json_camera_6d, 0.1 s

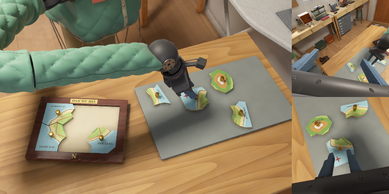R 145 -23 1026, 49 43 76, 13 82 -55, 32. L 386 -323 763, -22 97 -9, -81 -13 57, 110. Camera 913, 0 -56 -83
{"right": {"position": [0.145, -0.023, 1.026], "rotation": [0.864, -0.366, -0.346, 0.128, 0.825, -0.551], "gripper": 0.032}, "left": {"position": [0.386, -0.323, 0.763], "rotation": [-0.538, -0.202, -0.818, -0.813, -0.132, 0.567], "gripper": 0.110}}

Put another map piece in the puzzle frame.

{"right": {"position": [0.151, -0.020, 1.031], "rotation": [0.864, -0.366, -0.347, 0.128, 0.825, -0.551], "gripper": 0.032}, "left": {"position": [0.386, -0.323, 0.763], "rotation": [-0.539, -0.202, -0.817, -0.812, -0.132, 0.568], "gripper": 0.110}}
